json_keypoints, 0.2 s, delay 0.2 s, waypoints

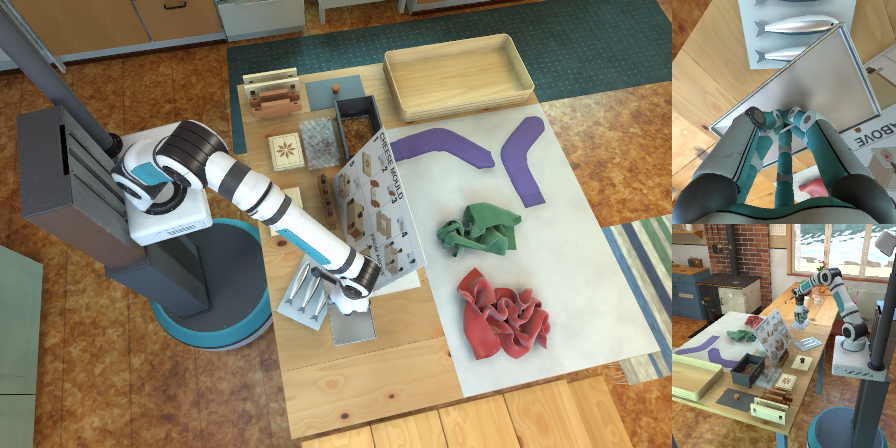R 450 -430 155, -9 1 -100, 98 -17 -9, 13, tips 0 -10 147, 10 -2 148, 9 14 147, -9 15 147, -8 -1 150. Base. Camera 335 -633 1252, 14 36 -92, 95 -32 2
{"arm": {"points": [460.8, -430.8, 274.4, 434.4, -427.3, 156.3, 466.6, -432.7, 153.5], "thumb": [0.0, -9.7, 146.6], "index": [9.6, -2.0, 148.0], "middle": [8.5, 14.1, 147.0], "ring": [-8.6, 14.5, 147.2], "little": [-8.1, -1.1, 150.3]}, "base": [0.0, 0.0, 0.000]}

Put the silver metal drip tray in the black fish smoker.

{"arm": {"points": [473.8, -328.0, 274.7, 453.4, -324.7, 156.0, 473.3, -328.0, 154.2], "thumb": [0.0, -5.4, 144.1], "index": [3.6, 2.1, 144.0], "middle": [5.1, 7.9, 143.9], "ring": [-7.0, 9.0, 143.9], "little": [-1.2, 3.9, 146.4]}, "base": [0.0, 0.1, 0.000]}
